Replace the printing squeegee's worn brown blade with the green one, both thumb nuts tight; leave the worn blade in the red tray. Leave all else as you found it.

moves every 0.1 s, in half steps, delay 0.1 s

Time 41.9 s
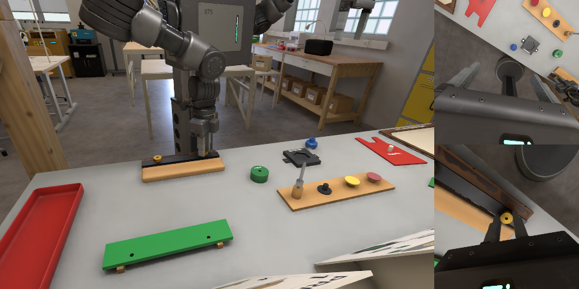C529 R490597413500600500533500594025e446496384 L601511445500600500418500443110e607441507

R500498500500376500500
R500498500500376500500
R500498500500378500500
R500498500500378500500e503492500
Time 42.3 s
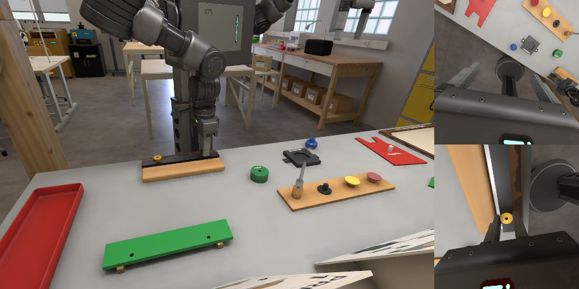C529 R490597413500600500451500587025e447495384 L601511445500600500418500443110e607441507

R500498500500378500500
R500498500500376500500
R500498500500376500500e503488500
R500498500500402500500
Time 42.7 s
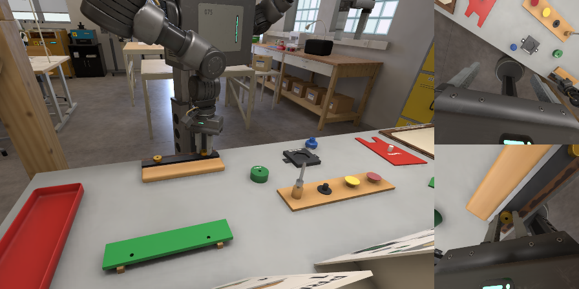C529 R490597413500600500403500523025e448495384 L601511445500600500418500443110e607441507

R500498500500446500500
hold
hold
hold
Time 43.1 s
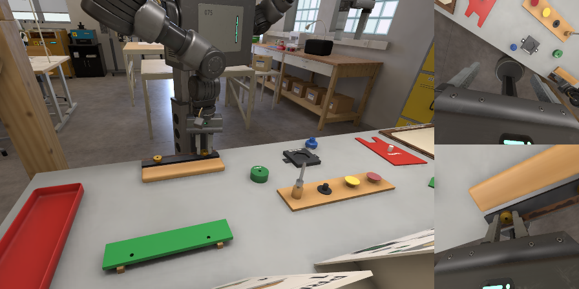C529 R490597413500600500401500489025e449493384 L601511445500600500418500443110e607441507

R500498500500500500515
R500498500500500500509
hold
hold
hold
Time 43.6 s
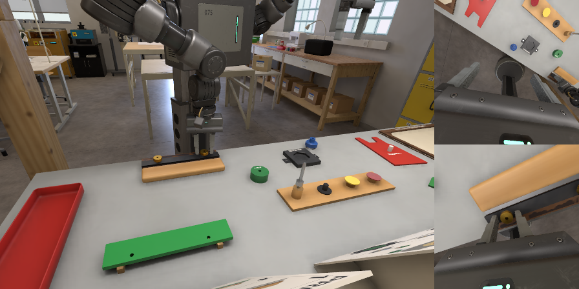C529 R490597413500600500401500489034e449493384 L601511445500600500418500443110e607441507

hold
R500500500500524500500
R500500500500570500500
R500500500500606500500
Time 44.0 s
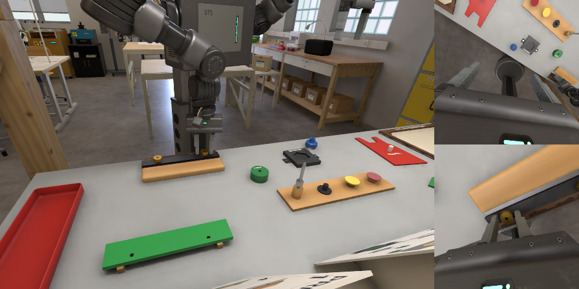C529 R490597413500600500400500499034e449493384 L601511445500600500418500443110e607441507

R500500500500622500500e497504500
R500500500500622500500
R500500500499622498500
R500500500499624498500e497504500
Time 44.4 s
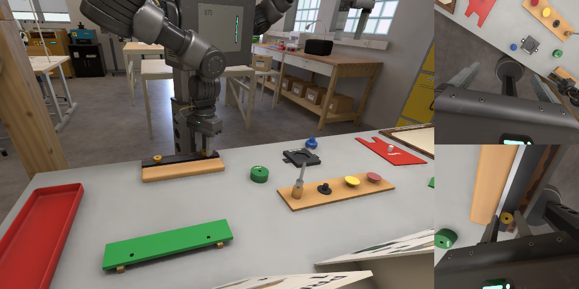C529 R490597413500600500430500571034e448494384 L601511445500600500418500443110e607441507

R498500501500624500500
R498500501500622500500
R498500501500624500500
R500500500500622500500e500504500
